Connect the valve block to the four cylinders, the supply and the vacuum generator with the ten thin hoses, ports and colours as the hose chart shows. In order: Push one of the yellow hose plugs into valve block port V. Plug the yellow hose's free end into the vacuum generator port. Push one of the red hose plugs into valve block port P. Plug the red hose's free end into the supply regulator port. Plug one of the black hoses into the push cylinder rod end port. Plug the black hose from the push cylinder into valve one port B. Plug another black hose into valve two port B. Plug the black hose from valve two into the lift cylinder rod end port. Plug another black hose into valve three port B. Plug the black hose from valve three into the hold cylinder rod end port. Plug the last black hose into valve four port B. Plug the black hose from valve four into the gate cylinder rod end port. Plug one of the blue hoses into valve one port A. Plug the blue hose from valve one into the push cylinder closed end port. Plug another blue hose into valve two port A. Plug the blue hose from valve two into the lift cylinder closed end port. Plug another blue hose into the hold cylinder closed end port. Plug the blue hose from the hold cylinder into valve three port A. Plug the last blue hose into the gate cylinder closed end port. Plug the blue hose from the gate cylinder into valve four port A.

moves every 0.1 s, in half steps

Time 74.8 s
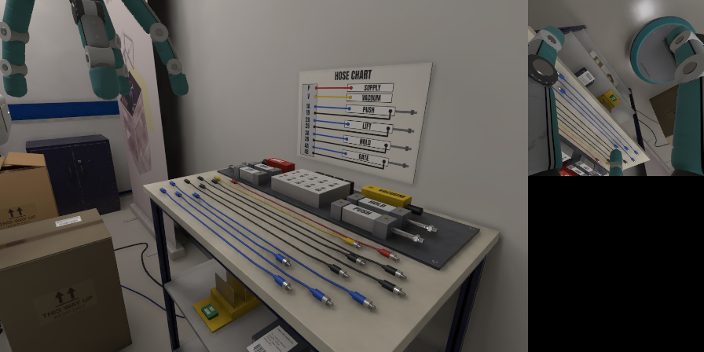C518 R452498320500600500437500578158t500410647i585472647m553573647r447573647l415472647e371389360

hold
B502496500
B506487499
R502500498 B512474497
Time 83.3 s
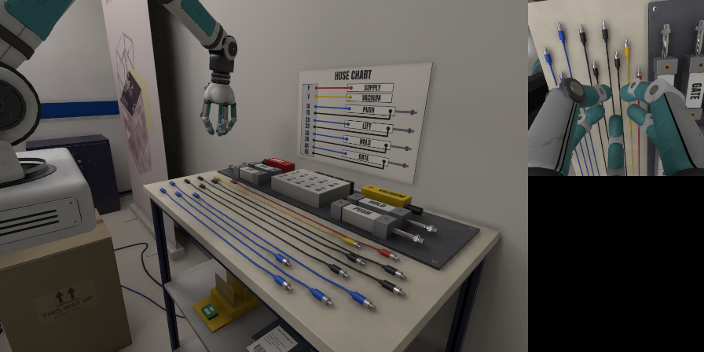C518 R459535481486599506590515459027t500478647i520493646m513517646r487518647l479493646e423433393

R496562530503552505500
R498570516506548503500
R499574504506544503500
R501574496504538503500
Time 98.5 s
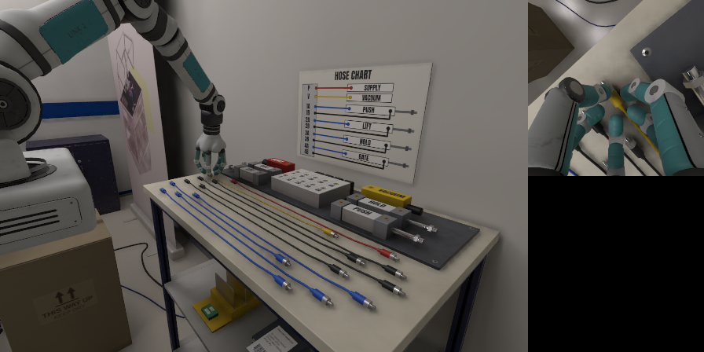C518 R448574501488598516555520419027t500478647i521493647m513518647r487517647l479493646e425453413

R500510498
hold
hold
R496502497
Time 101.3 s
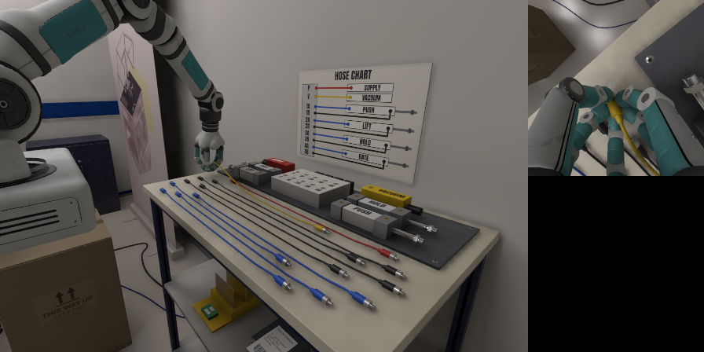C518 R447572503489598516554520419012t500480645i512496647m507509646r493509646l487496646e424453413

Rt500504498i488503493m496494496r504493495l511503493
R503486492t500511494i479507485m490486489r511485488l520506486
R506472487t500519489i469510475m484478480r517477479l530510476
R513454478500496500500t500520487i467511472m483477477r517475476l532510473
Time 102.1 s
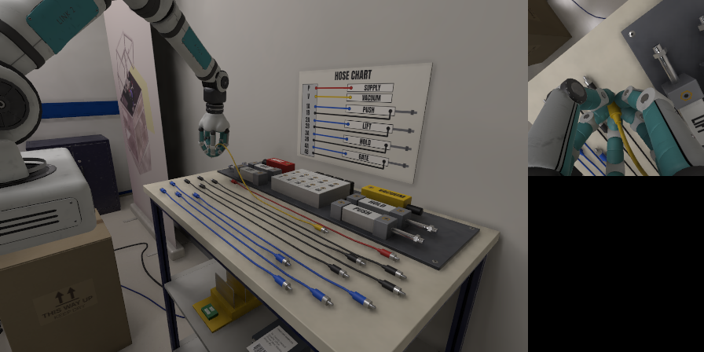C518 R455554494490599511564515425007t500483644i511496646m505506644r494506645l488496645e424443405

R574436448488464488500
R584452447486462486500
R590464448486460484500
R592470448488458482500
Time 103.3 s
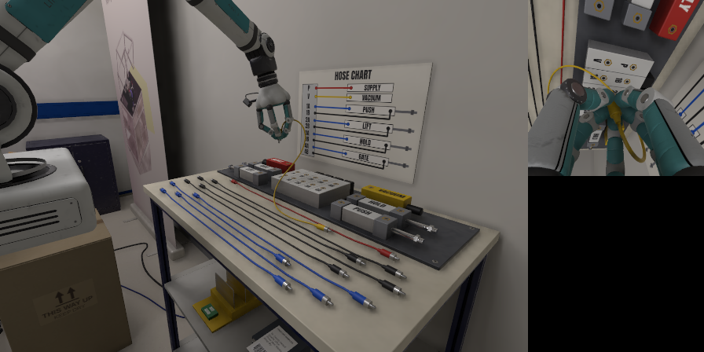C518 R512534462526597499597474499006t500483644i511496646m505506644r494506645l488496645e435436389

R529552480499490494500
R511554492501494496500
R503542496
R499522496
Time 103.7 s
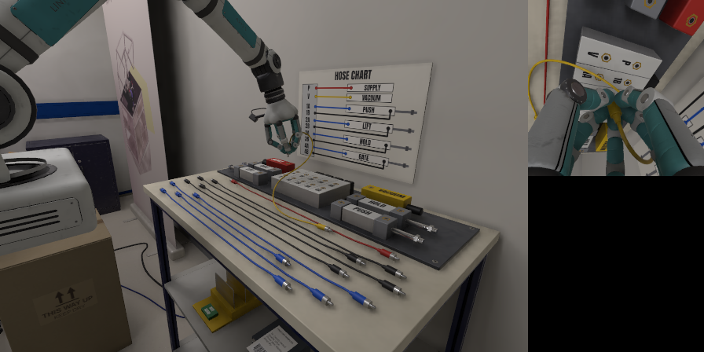C518 R518545459529596501595470506006t500483644i511496646m505506644r494506645l488496645e439439391

R499508496
hold
Rm486480482l533508472
R498498498500500498500
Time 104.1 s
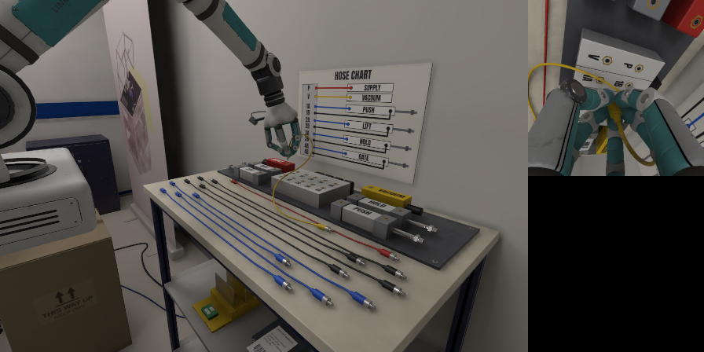C518 R518547459530595501595470506006t500483644i511496646m505506644r494506645l488496645e439439391

R493514503501500492500
R489532508504500486500t500519487i466508471m486481482r516479480
R487544508504500484500
R489544505504500484500
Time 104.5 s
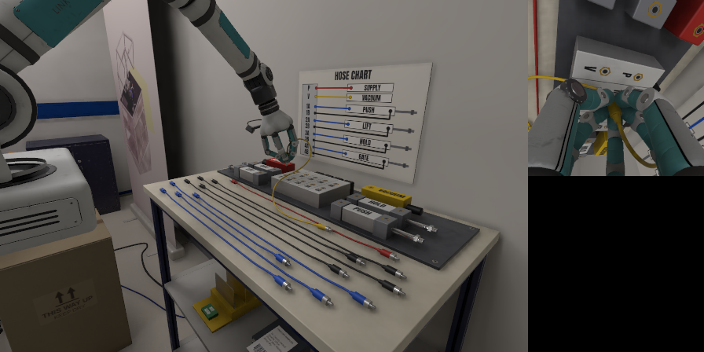C518 R517552461536593503593464506006t500483644i511496646m505506644r494506645l488496645e438440393

R492536501504500488500
R496524497
R499512496
hold
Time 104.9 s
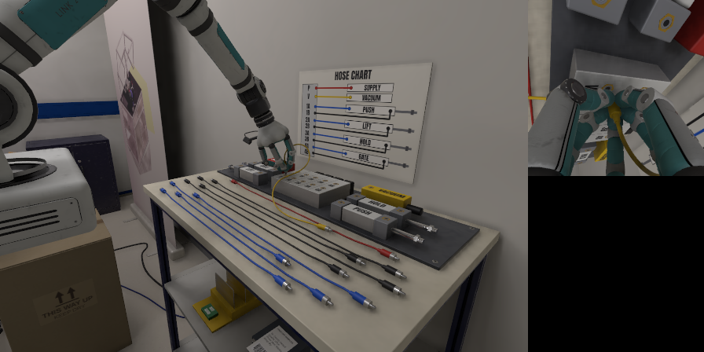C518 R516559461542590504590457505006t500484643i511496646m505506644r494506645l488496645e438442395

R500498498i466508470m486481483l534508471
hold
hold
R501502496
R501508496
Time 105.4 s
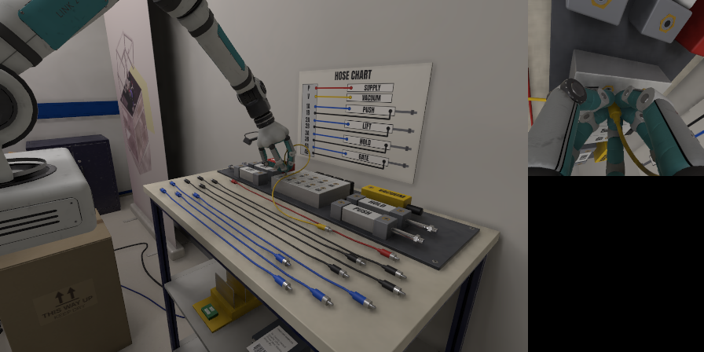C518 R516560461542590504590457505006t500484643i511496646m505506644r494506645l488496645e438442395

R498512498
R498514498t500518489i465508470m486482484r515479481
R500518498
R502520498
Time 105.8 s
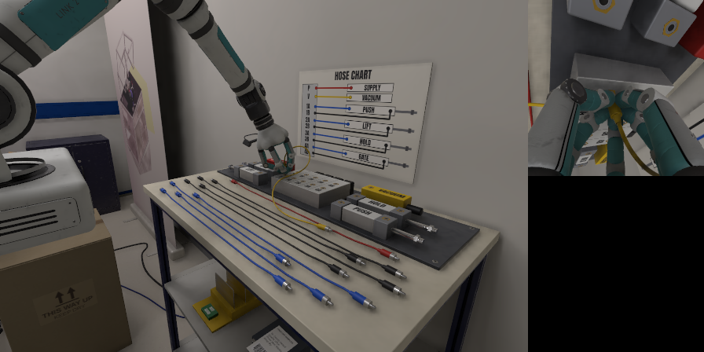C518 R516561461542590505590457505006t500484643i510497645m505507644r494507645l488497645e438443396

R503522496
R503524496t500517489i469510474m483477476r519476475l531509475
R503524496
R502520498
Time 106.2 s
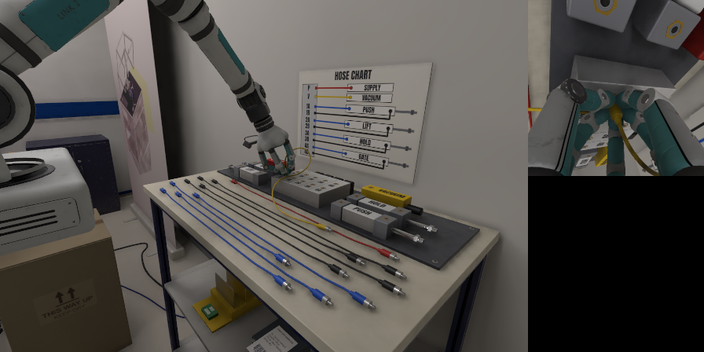C518 R516563461542590505590457505006t500485642i511497645m505507644r495507645l488498645e439443396

hold
hold
R503512496
R501504496
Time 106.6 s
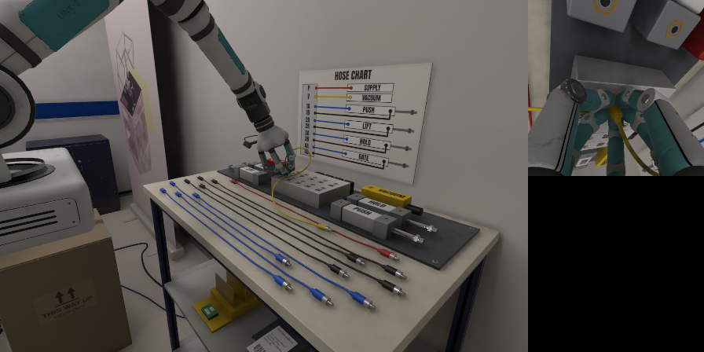C518 R516563461542591505590458505006t500485642i511497645m505507644r495507645l488498645e439443396

R500498498
R500494498
R500492498500498498500
hold
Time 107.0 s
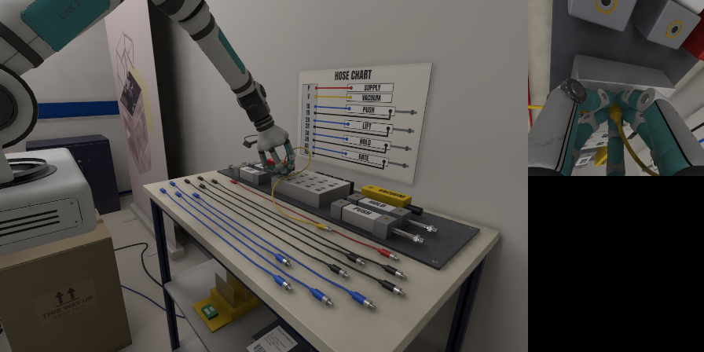C518 R516562461542591504590458506006t500484643i511497646m505507644r495507645l488497645e438443396

R502492498
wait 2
R500500498502502498500
R500508498
R500512498
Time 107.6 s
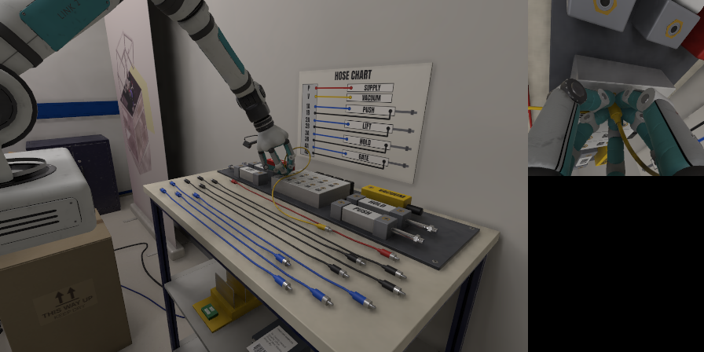C518 R516563461543590505590457505006t500484643i511497645m505507644r495507645l488497645e438443396

R502516498
R502518498
hold
hold
R503510496
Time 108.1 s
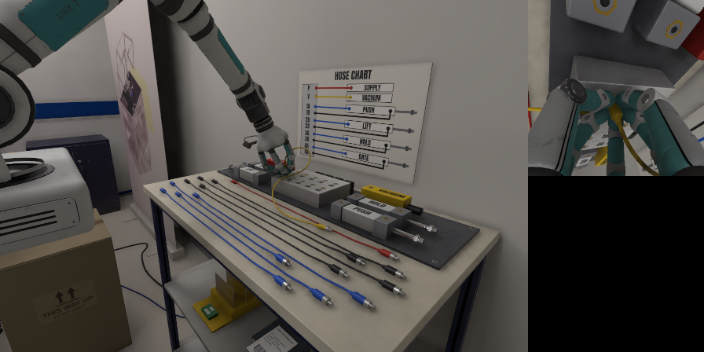C518 R516563461543590505590457505006t500485642i510497645m505507644r495507645l488498645e439443396

R503506496t500512493i475508482m486481483r514480482l524506483
R502502498t500504498i491503495m495493495r505493495l509503495
R500500498t500500499i500501500m500501500r500501500l500501500
R500500498t500500499i500500499l500501500
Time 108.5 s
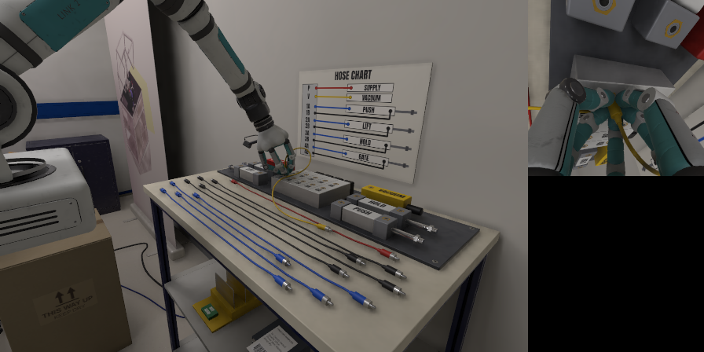C518 R516562461543590505590457505010t500483643i512497646m506509645r493509646l486497646e438443396

R501498496t500500499i500500499m500500499r500500499l500500499
Rt500499500i500500499m500500499r500500499l500500499
Rt500499500i501500499m500500499l500500499
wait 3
R500498498
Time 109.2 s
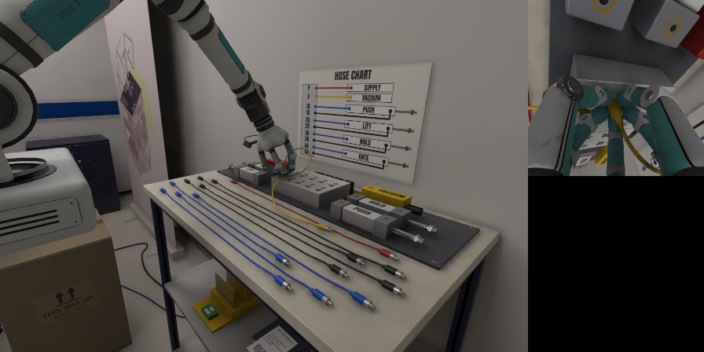C518 R516562461543590505590457505012t500481643i514496645m507510645r493509645l485497645e438443396

R500482498
R498456498
R499424496500496500500
R501400494500490502500
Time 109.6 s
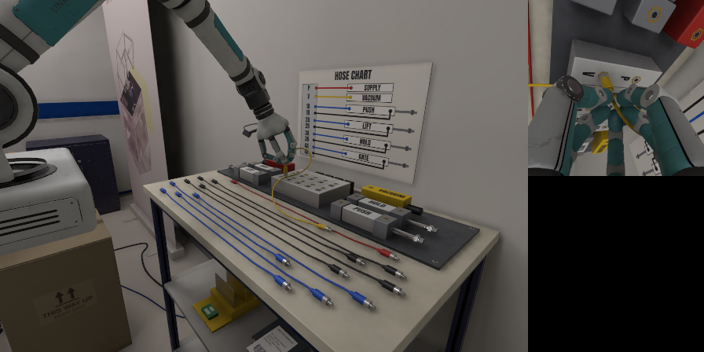C518 R516550461543590506590457507012t500481643i514496645m507510645r493509645l485497645e436439392

R502398484499478508500t500497502i504499501m503504501r497504501l496498501
R507412467496464512500t500496503i506498501m506508502r495508501l495497501
R508424455494454511500t500496503m506509502r494509501l495497501
R512444445494450511500t500498502i504498501r495508501
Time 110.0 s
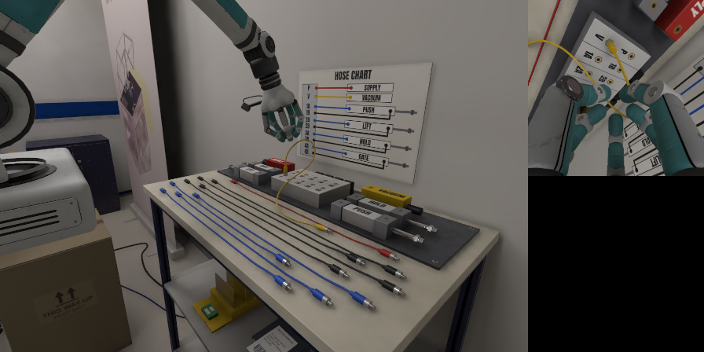C518 R517532454533593514587464534027t500477646i519494646m513517646r488517646l481494646e432430381

R514468433492448513500t500500501m501502500r498503500
R516482428490446513500t500501500
R517490424488440512500r501499500
R516496419486436510500t500501500
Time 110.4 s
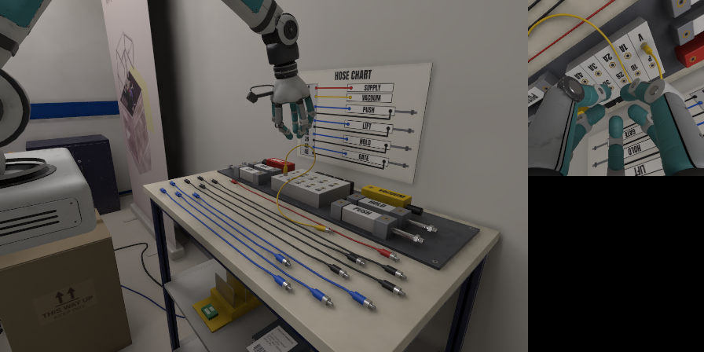C518 R520529441519597517571474565029t500478646i520493647m513518646r486519646l480493647e434427373

R518498416482432510500
R516498415481428507500
R516500415479428505500
R516500415479428503500
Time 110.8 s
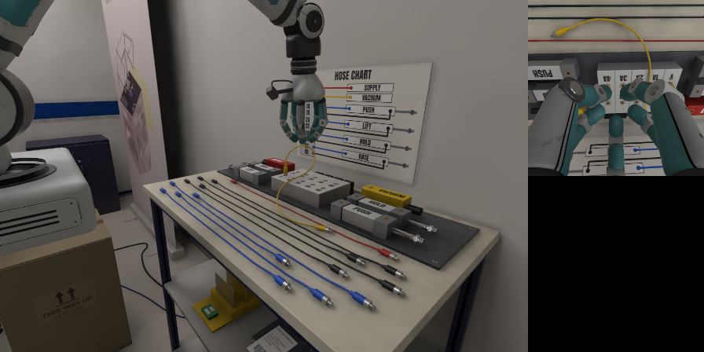C518 R523529422505599510528489595028t500478646i521493647m513518646r487518646l480493647e438428368

R516508415478428501500
R516520417478428497500
R512544429481428493500
R508566443481428491500
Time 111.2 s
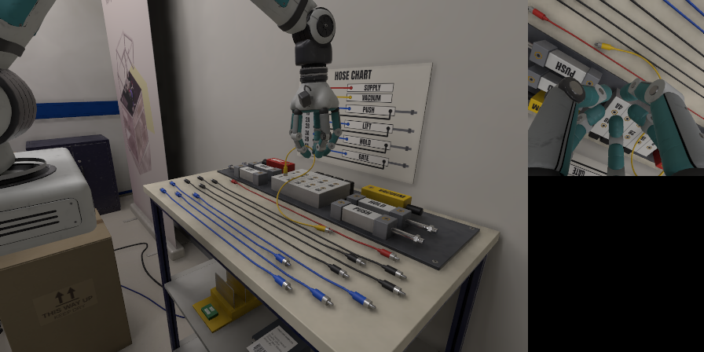C518 R527536403506600496467505594028t500478646i521493647m513518646r487518646l480493647e440429366

R503586464481432489500
R500596484486438488500
R499592496489450490500
R498580500493464491500
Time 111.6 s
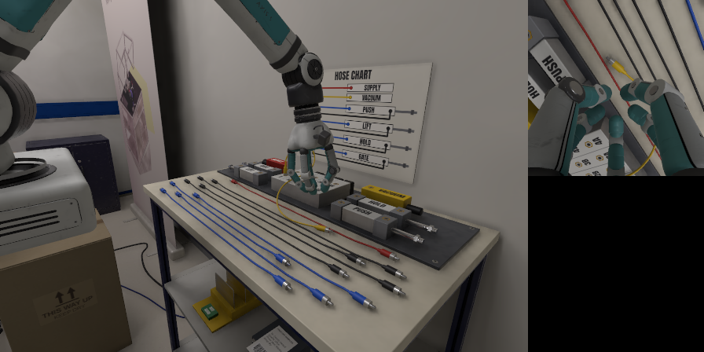C518 R528554399515599491434517573028t500478646i521493647m513518646r487518646l480493647e445432369

R498562500497480493500
R496546499498492498500
R498526500
hold
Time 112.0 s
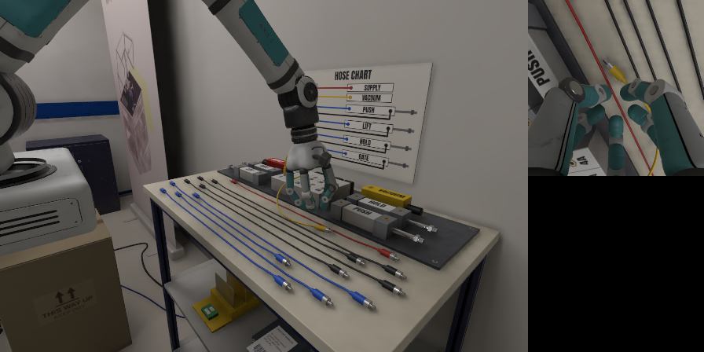C518 R528565400518598491428520566028t500478646i521493647m513518646r487518646l480493647e448436371

hold
R504508484500494500500
R508520473498488502500
R508528473495484503500
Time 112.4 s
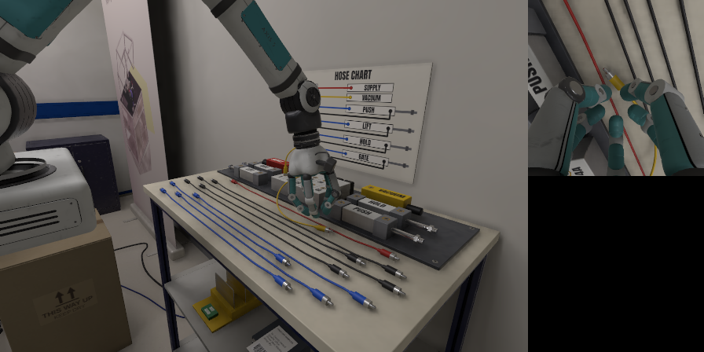C518 R529568396518598490423520561028t500478646i521493647m513518646r487518646l480493647e450437370

R507530479493484503500
R504530486496490501500
R501526494
R498518498500498500500
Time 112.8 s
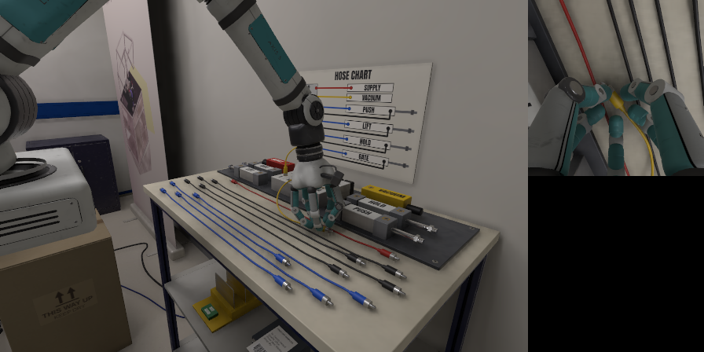C518 R530575394517598489419520556028t500478646i521493647m513518646r487518646l480493647e454440371

R498510498
R498504498
hold
R500502498t500499501
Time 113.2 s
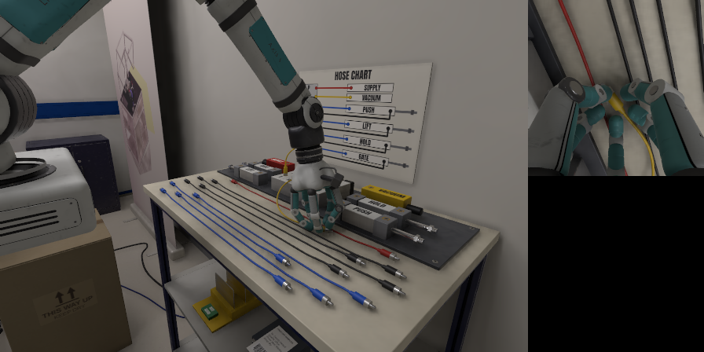C518 R530575394517598489419520555028t500479646i521493647m513518646r487518646l480493647e455441371

R503502496
R505502495
R505502493
Rt500498501
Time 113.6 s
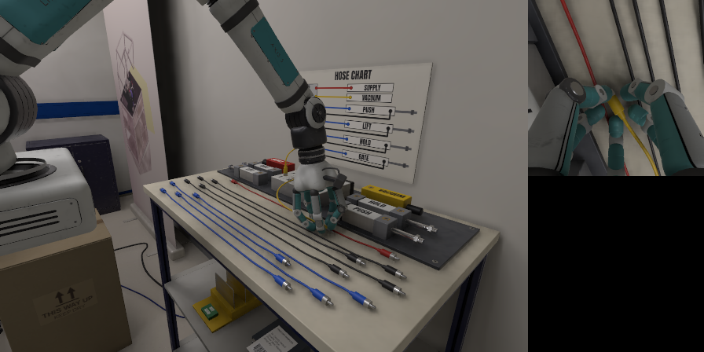C518 R531576393517598489419520555028t500479646i521493647m513518646r487518646l480493647e455441371

Rt500498501
Rt500498501
Rt500498501
Rt500499500i498501500m499499500r501499500l502501500
R501502496i495502500m498497500r503496500l505502500
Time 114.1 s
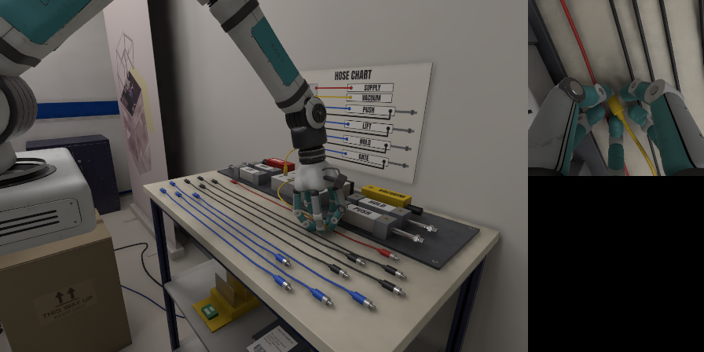C518 R531576393517598489419520555028t500478647i521493647m513518646r487518646l480493647e455441371

Rt500501500i495502500m498497500
R501500496t500499500i494502500m497496500r503496500l505502500
Ri494502500m497496500r503496500l505502500
R500498498i494502500m497496500r503496500l505502500
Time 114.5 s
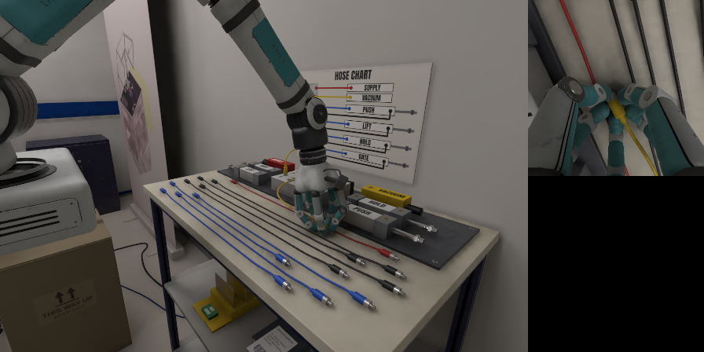C518 R531576393517598489419520555022t500477646i514496647m510514647r490514647l486496647e456441371

R500498498i494502500m500500499r500499500l506502500
R501498496t500501499i496501497m498498498r502497498l503501498
R501496496t500505498i492502494m495494496r505494495l508502495
R500492498t500505498i491503494m494493496r506493495l509502494
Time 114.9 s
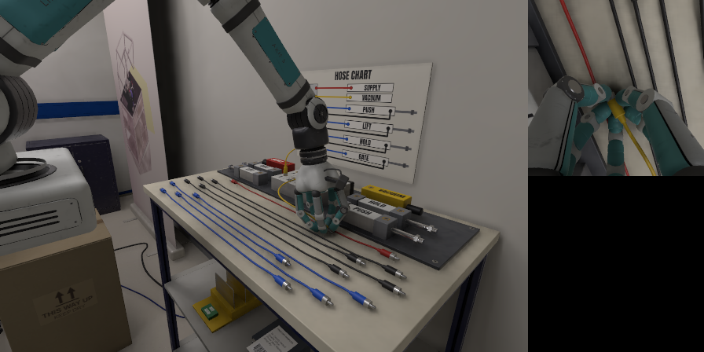C518 R532576392517598489419520555020t500478646i512496648m510514646r490512647l487497648e456441371

R500486498
R498480498m496495497
R498476498
hold
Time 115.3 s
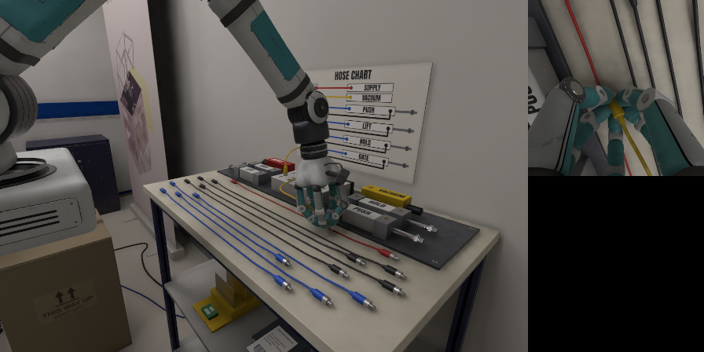C518 R532572392517598489419520555014t500481645i512496647m508511645r492510645l488496647e454440370

R500494500
hold
hold
Rl507503496
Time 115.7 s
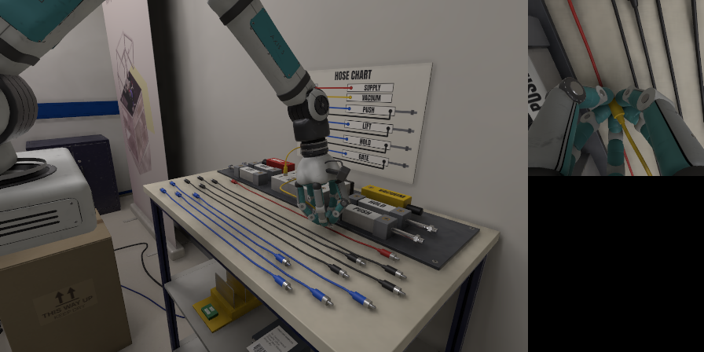C518 R532572393517598489419520555014t500481645i512496647m508511645r492510645l488496647e454439370

hold
R494490499t500507497i482505489m492490493r509489493l516506490
R489478505t500514492i472509479m486481484r515480484l526509480
R480460511500502502500t500518488i466511470m482476477r518476476l533511471
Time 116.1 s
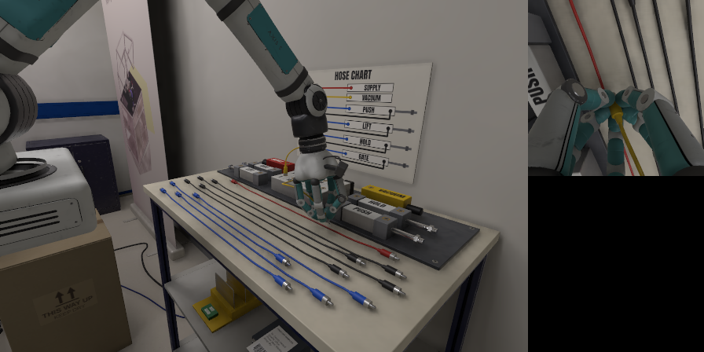C518 R530568393517598489419520555008t500484643i511496646m507508644r494508644l489497646e452438370

R471440516502508502500t500516489r517477477
R465422521505516505500t500515490m484479480
R460406527507526509500i467510473r516478479l531510474
R457398530508536511500i467510472
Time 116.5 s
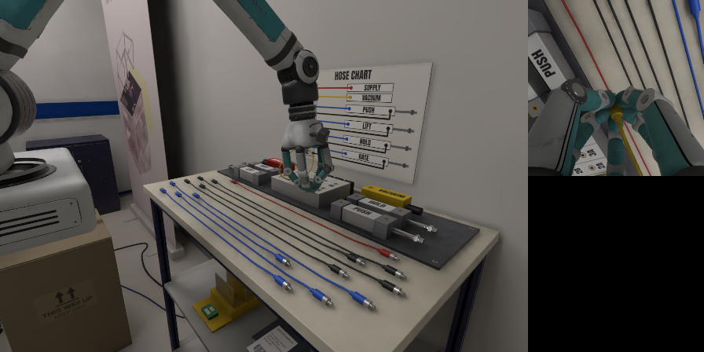C518 R524553398512599490426515565007t500485643i511497646m506508643r494507644l489497646e442430368

R461396533512544512500
R489404537514548512500
R530420545516550512500
R570446548519554511500
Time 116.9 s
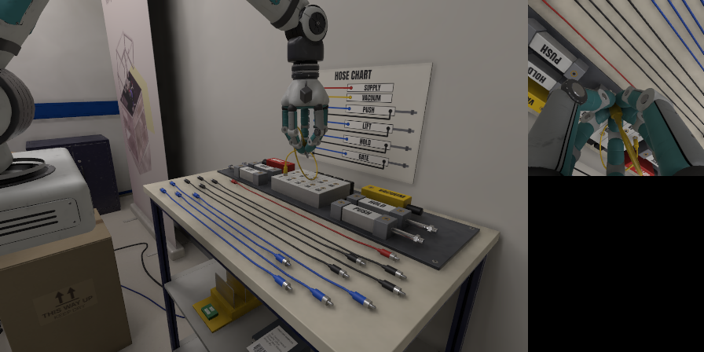C518 R523531409501600500457500590007t500485643i511496646m506508643r494507644l489497646e438427366

R595474544521556509500
R606492537521554507500
R608498534522552503500
R606498535522550501500
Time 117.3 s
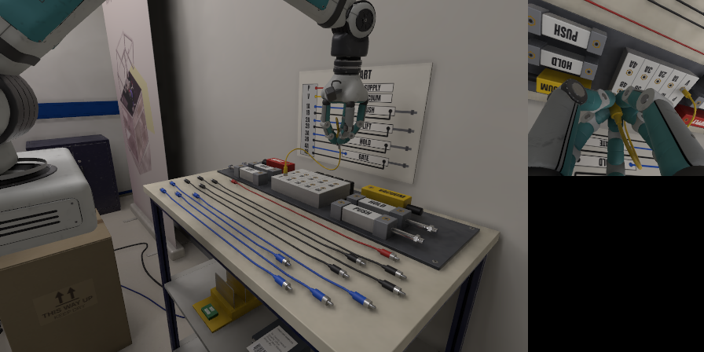C518 R547529418500599515497485599007t500485643i511496646m506508643r494507644l489497646e454439370

R606498535520548499500t500515491i467510471m485480481l532510473
R602508535519544497500
R596520534515540494500
R579536527511530495500
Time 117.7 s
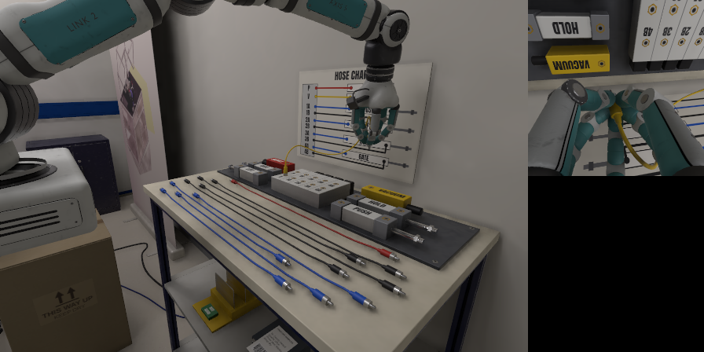C518 R569532426507596526528473592007t500485643i511496646m506508643r494507644l489497646e468457373

R550554517509520495500
R525560508507510495500
R508550503503504496500
R500534500i466510471m485480482
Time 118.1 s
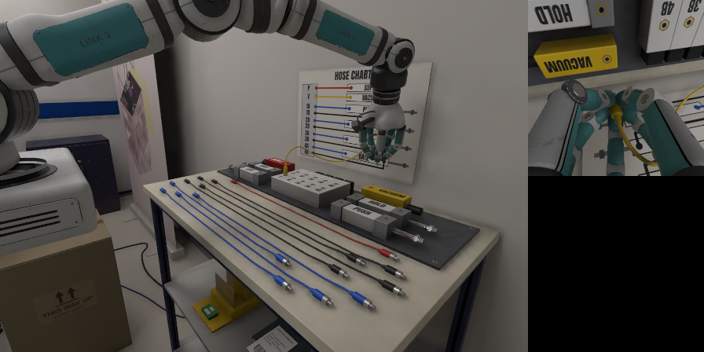C518 R574544428511595528534470589007t500485643i511496646m506508643r494507644l489497646e473467374

hold
hold
hold
Ri466509470r515478480l532510472
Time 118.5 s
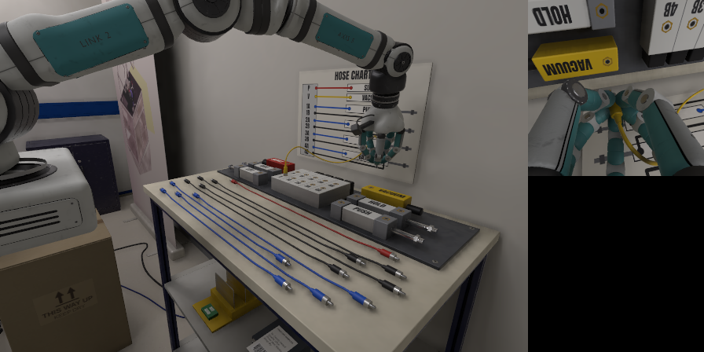C518 R574545428511595528534470589007t500485643i511496646m506508643r494507644l489496646e473467374

hold
R496498499
hold
hold
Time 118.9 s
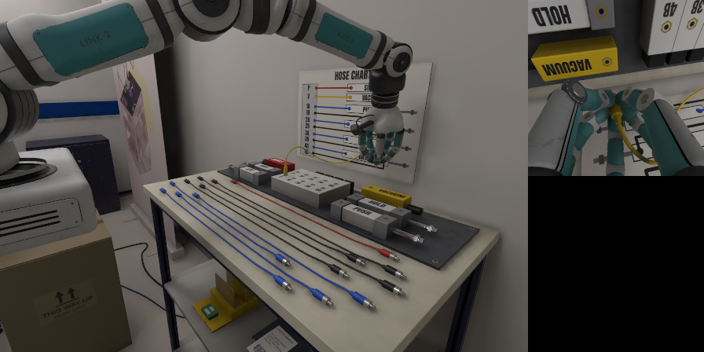C518 R574545428511595528534470589007t500485643i511496646m506508643r494507644l489496646e473467375

hold
R492518497506500499500
R487538494514498498500
R487546490517498496500i465509469m486481483r515479480l533510472
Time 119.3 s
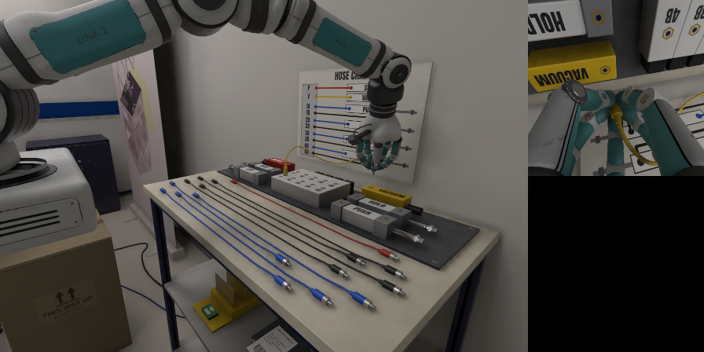C518 R572551428512593535532463587007t500485643i511496646m506508643r494507644l489496646e473465373

R489544490515500496500
R493536495510500497500
R496526497
R498512498
